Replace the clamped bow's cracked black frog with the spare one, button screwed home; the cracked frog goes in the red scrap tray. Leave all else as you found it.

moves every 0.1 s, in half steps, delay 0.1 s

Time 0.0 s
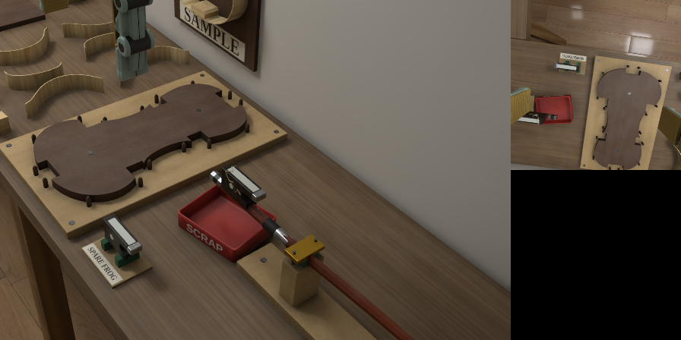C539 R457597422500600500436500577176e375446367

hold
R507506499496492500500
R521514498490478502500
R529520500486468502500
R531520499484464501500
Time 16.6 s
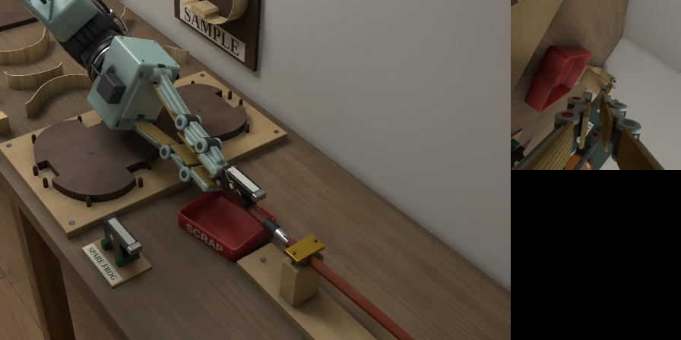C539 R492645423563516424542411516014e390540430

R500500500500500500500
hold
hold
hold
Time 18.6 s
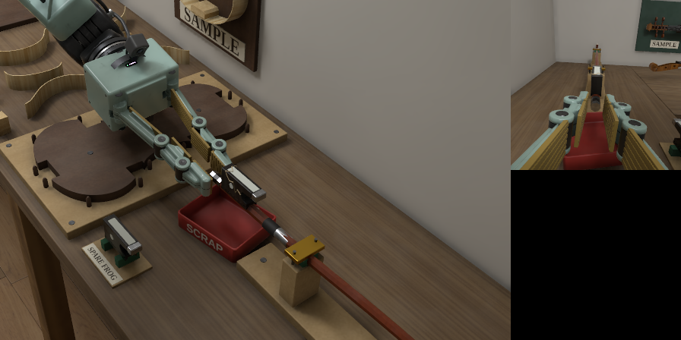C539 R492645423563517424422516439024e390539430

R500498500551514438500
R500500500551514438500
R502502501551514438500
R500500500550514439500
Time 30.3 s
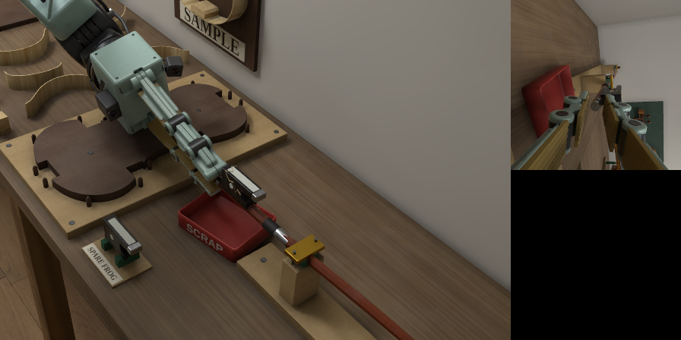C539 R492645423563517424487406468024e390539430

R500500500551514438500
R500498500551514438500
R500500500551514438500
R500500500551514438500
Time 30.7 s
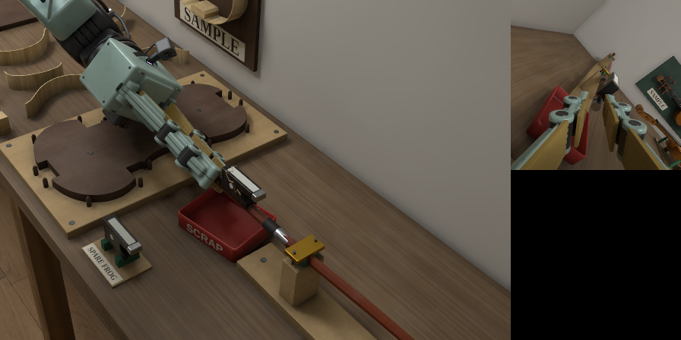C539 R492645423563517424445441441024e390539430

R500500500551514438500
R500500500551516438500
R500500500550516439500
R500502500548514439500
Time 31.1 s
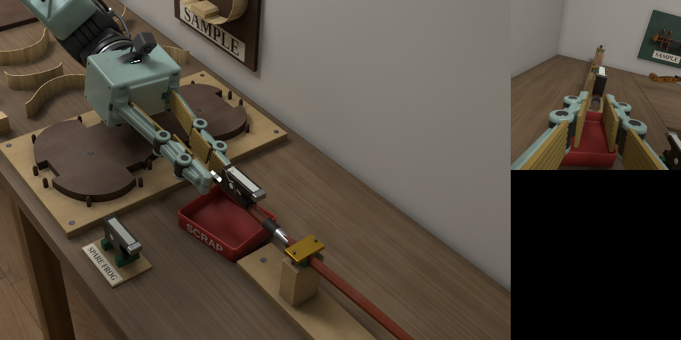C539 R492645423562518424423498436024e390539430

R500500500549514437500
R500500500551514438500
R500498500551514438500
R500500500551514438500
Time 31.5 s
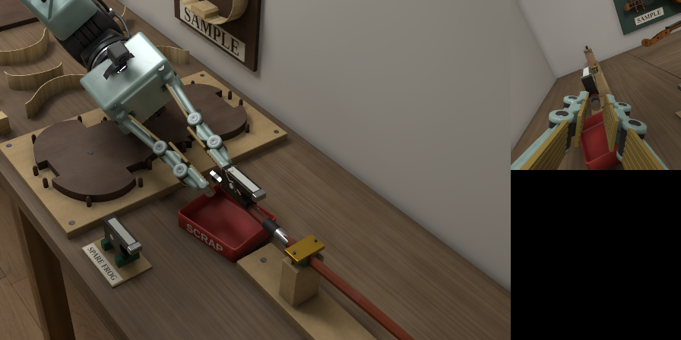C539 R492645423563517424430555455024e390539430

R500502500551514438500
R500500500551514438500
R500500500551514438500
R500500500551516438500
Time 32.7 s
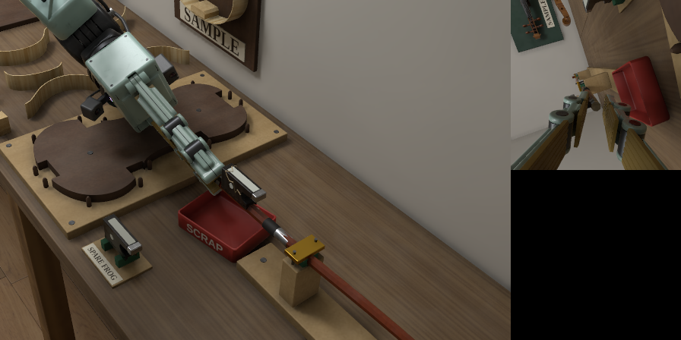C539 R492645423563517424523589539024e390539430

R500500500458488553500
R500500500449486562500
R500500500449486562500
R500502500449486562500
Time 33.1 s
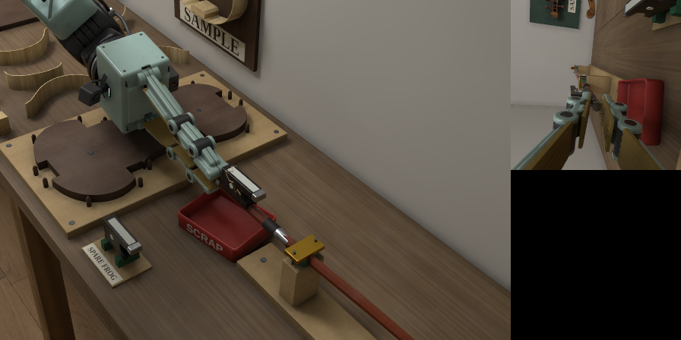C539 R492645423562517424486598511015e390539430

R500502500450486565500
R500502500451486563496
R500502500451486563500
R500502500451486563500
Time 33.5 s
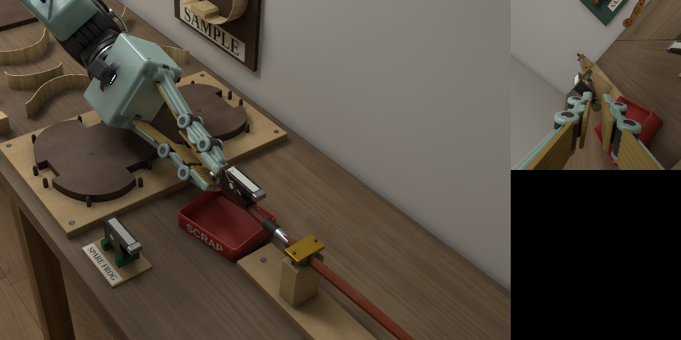C539 R492645423563516424444578471014e390539430

R500502500451488563500
R500502500451488563500
R500502500451488563500
R500500500450488565500
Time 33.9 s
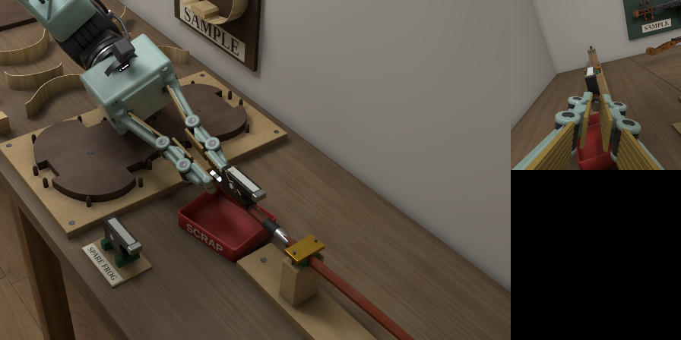C539 R492645423563517424423528442013e390539430

R500500500451486563500
R500502500451486563500
R500502500449486562500
R500502500449486562500
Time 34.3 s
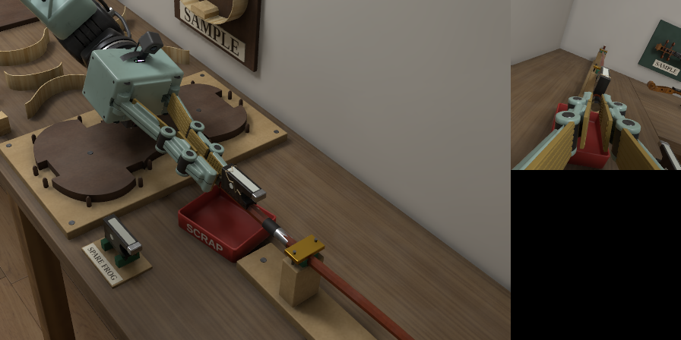C539 R492645423562518424430469436013e390539430

R500502500449484562500
R500502500451484563500
R500502500451484563500
R500502500450484565500
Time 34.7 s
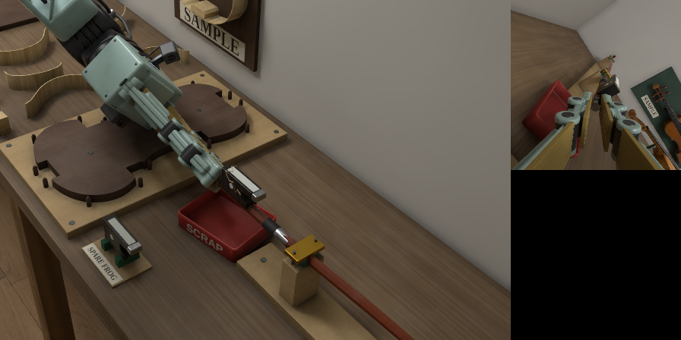C539 R492645423562517423463420453014e390540430

R502502501450484565500
R502502501452484566500
R502502501453484564500
R502502501453484564500
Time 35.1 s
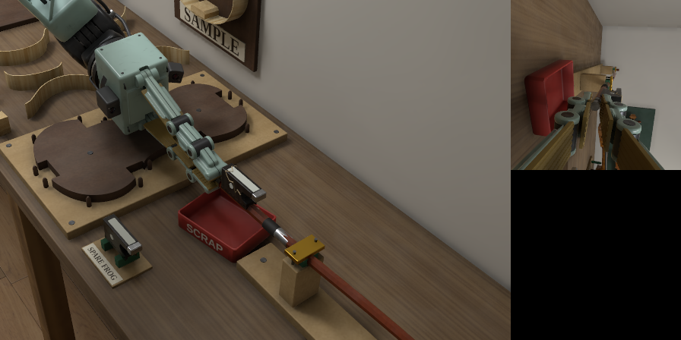C539 R492645423562516423510401487014e390540430

R500502500454486560500
R500502500473492538500
hold
R500502500501500503500
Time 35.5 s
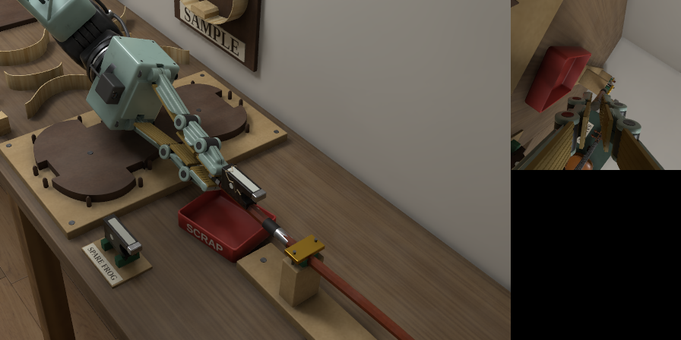C539 R492645423563516424542411516014e390540430

hold
R500502500506502496510
R500502500524506476500
R500502500542512451500
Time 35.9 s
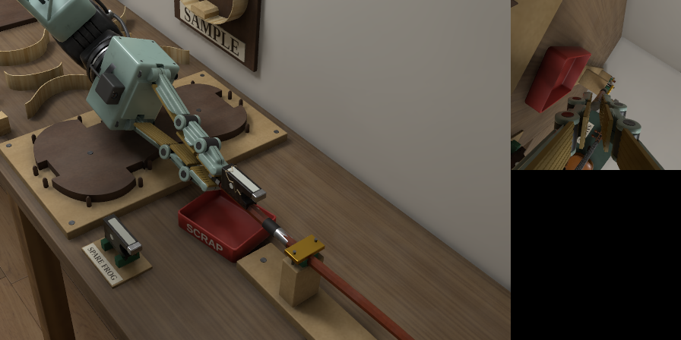C539 R492645423563516424539409513014e390540430

R501500498553514438500
R500500500554514437500
R500498500551514438500
R502500501551516438500
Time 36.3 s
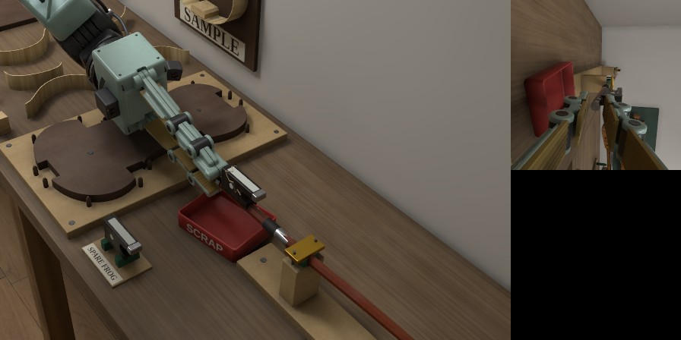C539 R492645423563517424495404474024e390539430

R500502500551516438500
R500500500551514438500
R500500500549514437500
R500500500551514438500
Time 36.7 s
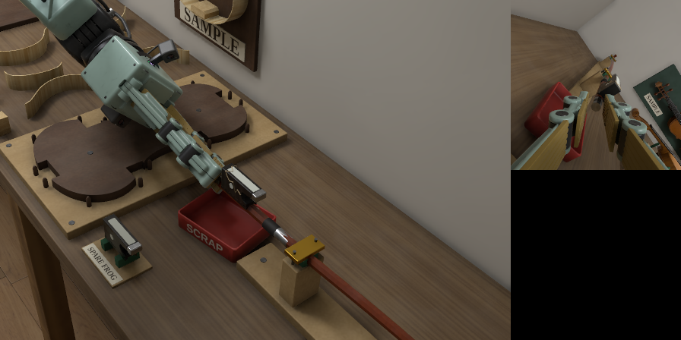C539 R492645423563517424451433444024e390539430

R500502500551514438500
R498498499549514437500
R500500500549514437500
R500500500550514439500
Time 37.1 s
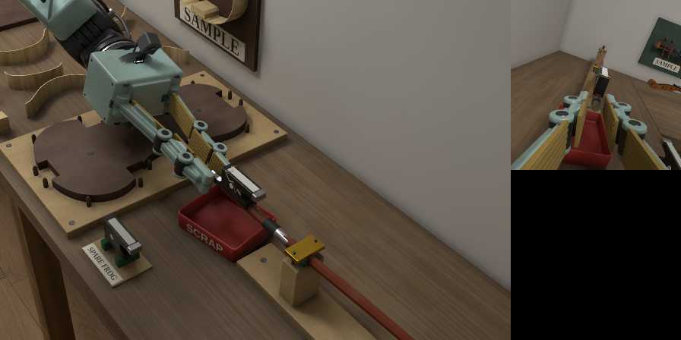C539 R492645423563517424425487435024e390539430

R500500500551514438500
R500500500551514438500
R500500500551514438500
R500498500551514438500
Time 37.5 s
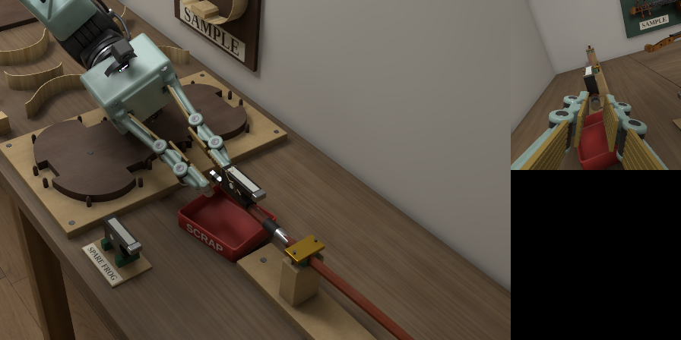C539 R492645423563517424427546450024e390539430

R500500500551514438500
R500502500551514438500
R500500500551514438500
R500500500551516438500
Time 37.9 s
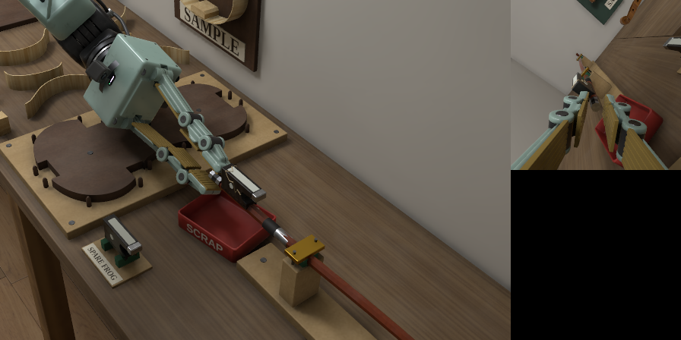C539 R492645423563517424456588483024e390539430

R500500500551516438500
R500500500548514439500
R500500500549514437500
R500500500547512442500
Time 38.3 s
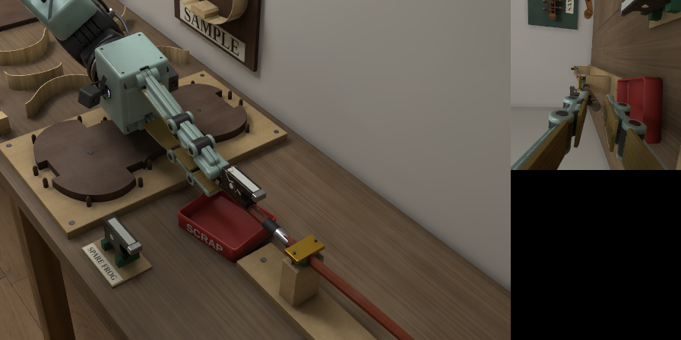C539 R492645423563517424500598522024e390539430

R500500500530508463500
hold
hold
hold
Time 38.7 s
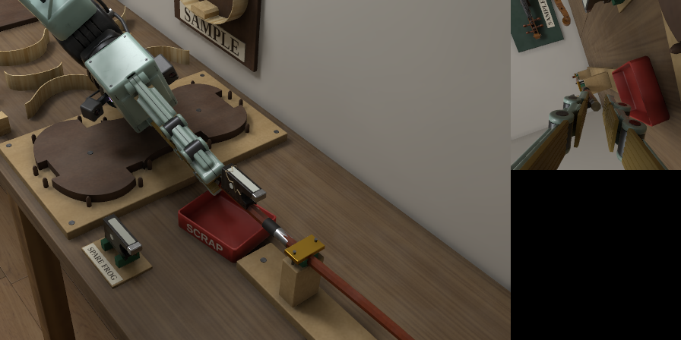C539 R492645423563517424523589539024e390539430

R500500500478494527488
R500500500458488553500
R500500500449486562500
R500502500449486562500
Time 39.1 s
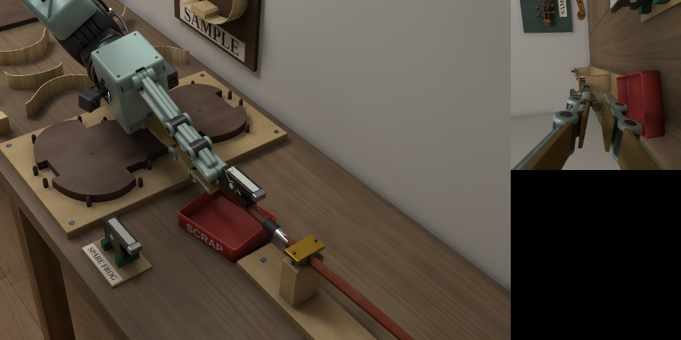C539 R492645423563517424498598520015e390539430

R500502500451486563500
R500502500450486565500
R500502500450486565497
R500502500451486563500
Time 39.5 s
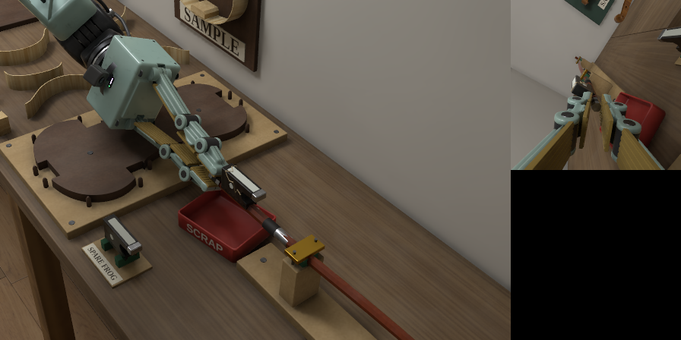C539 R492645423563517424453586480014e390539430

R500502500451486563500
R500502500451486563500
R500502500451486563500
R500502500451488563500
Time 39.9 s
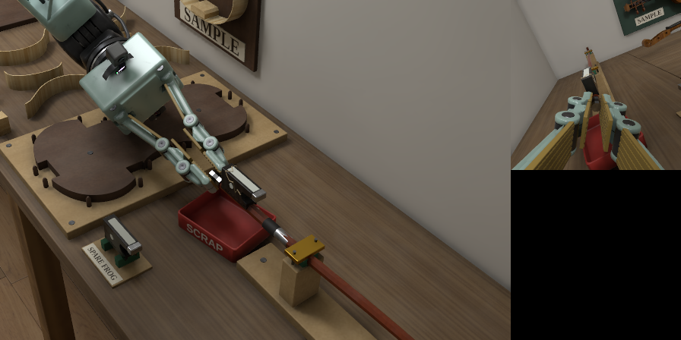C539 R492645423563517424426542448013e390539430

R500502500451488563500
R500502500450486565500
R500500500451486563500
R500500500451486563500
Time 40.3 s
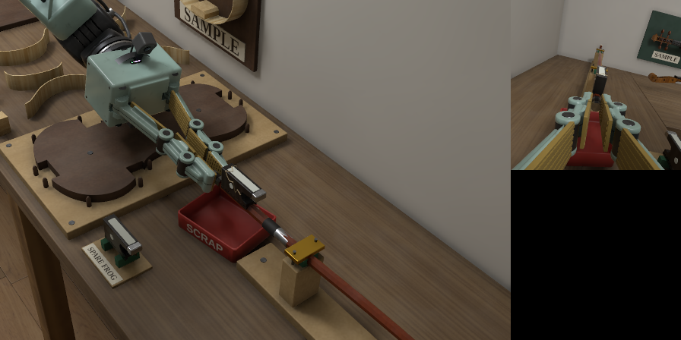C539 R492645423562517424426483435013e390539430

R500500500449486562500
R500502500449484562500
R500502500451484563500
R500502500450484565500
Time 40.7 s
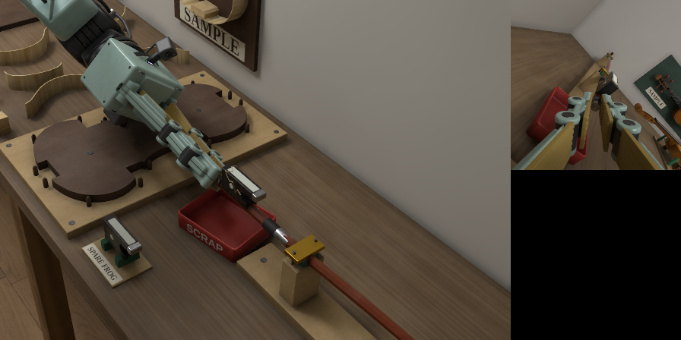C539 R492645423562517423453430447014e390540430

R502502501451484563500
R502502501451484563500
R502502501451484563500
R502502501453486564500
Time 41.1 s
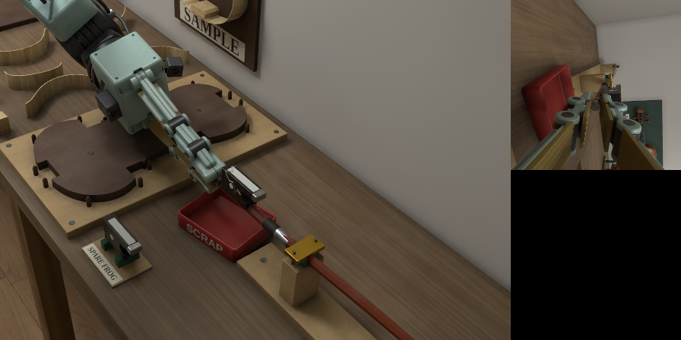C539 R492645423562516423498403477014e390540430

R502502501452486566500
R500502500454486560500
R500502500473490538500
hold
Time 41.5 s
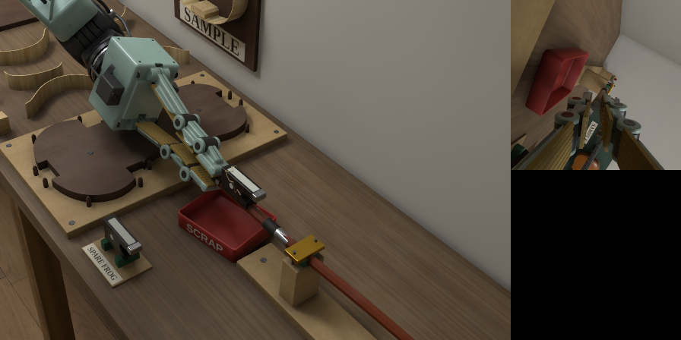C539 R492645423562516423540409514014e390540430

R501502498501500503500
R501502498502500501500
R500502500506500496510
R500502500523506473500
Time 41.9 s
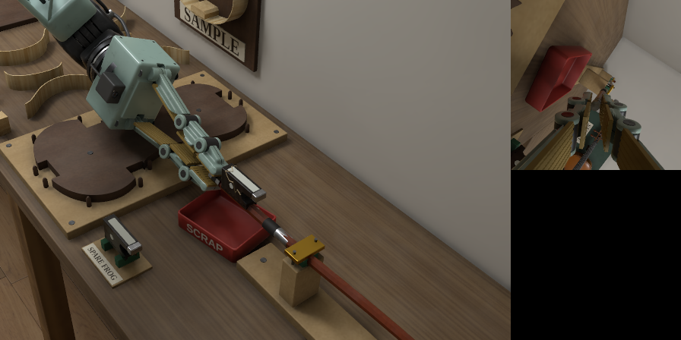C539 R492645423563516424542411515014e390540430

R500502500542512451500
R501502498552514440500
R501498498554514437500
R502500501551514438500
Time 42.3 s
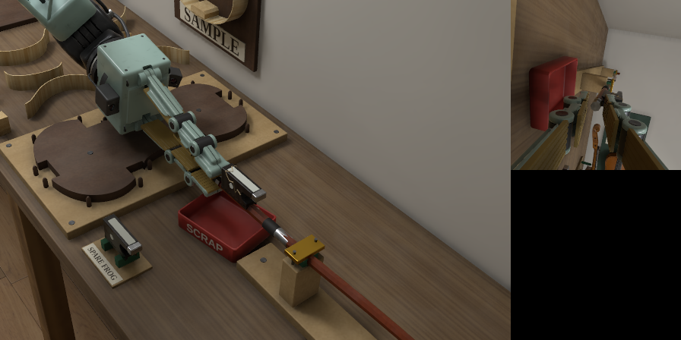C539 R492645423563517424507402484024e390539430

R499500502551514438500
R500500500551514438500
R500500500551514438500
R500500500551514438500
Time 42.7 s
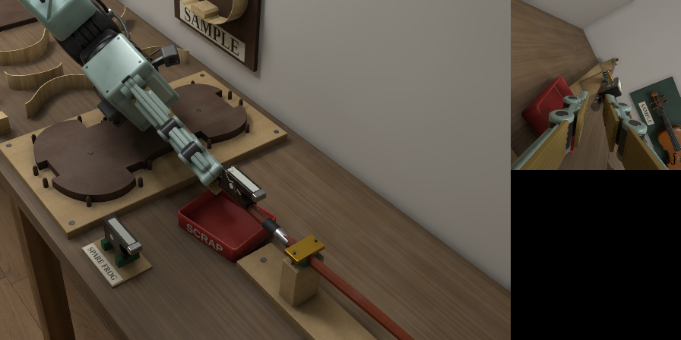C539 R492645423563517424461422450024e390539430

R500500500551514438500
R500500500551514438500
R500500500551516438500
R500500500551516438500
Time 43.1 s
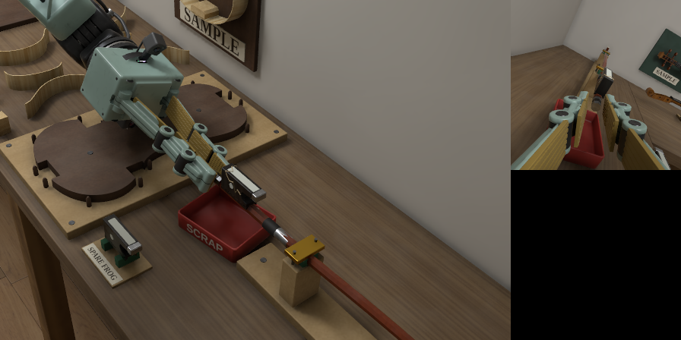C539 R492645423563517424429472435024e390539430

R500500500551514438500
R500500500549514437500
R500500500549514437500
R500502500550514439500
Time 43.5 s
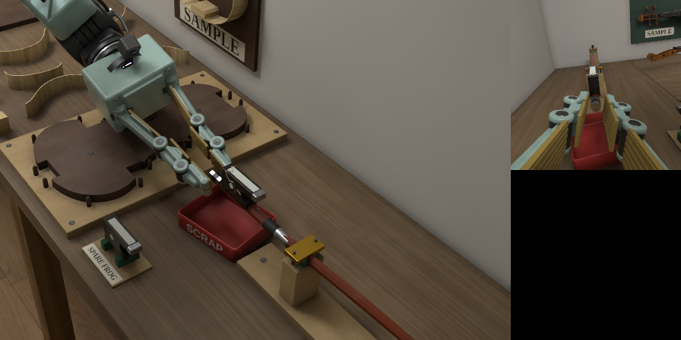C539 R492645423563517424423532444024e390539430

R498500499550514439500
R500498500551514438500
R500500500551514438500
R500500500551514438500
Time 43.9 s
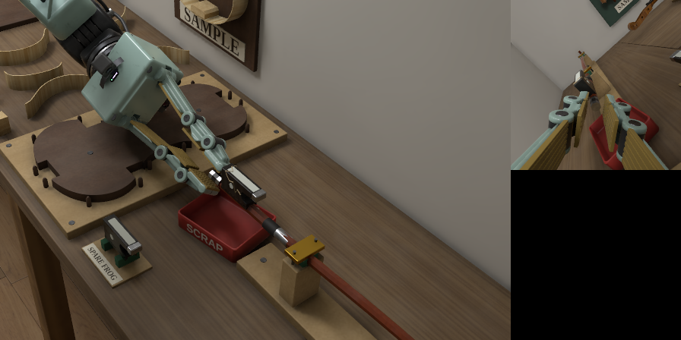C539 R492645423563517424446580474024e390539430

R500500500551514438500
R500500500551516438500
R500500500551516438500
R500502500549514437500
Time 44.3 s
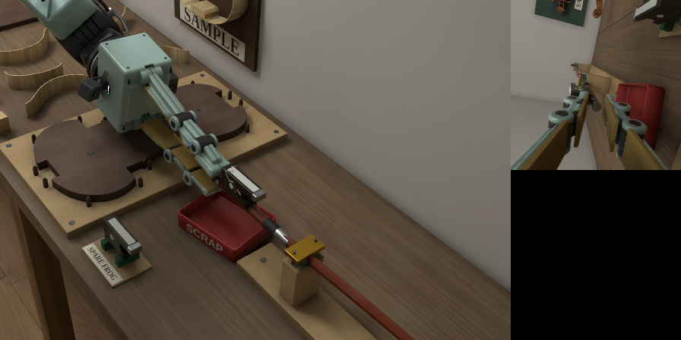C539 R492645423562518424488598513024e390539430

R500500500547512442500
R500500500529508465500
R500498500510504487500
hold
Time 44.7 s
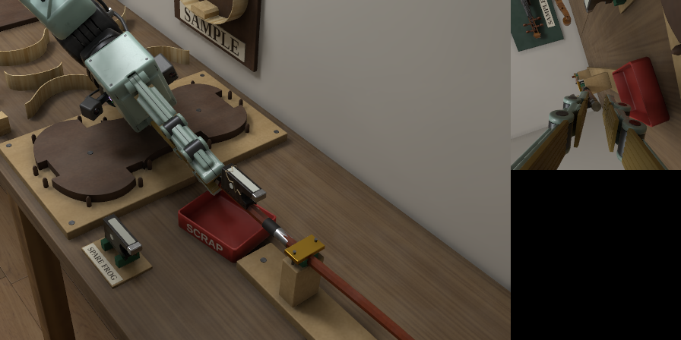C539 R492645423563518424523589539024e390539430

hold
R500500500478494527488
R500500500458488553500
R500500500449486562500
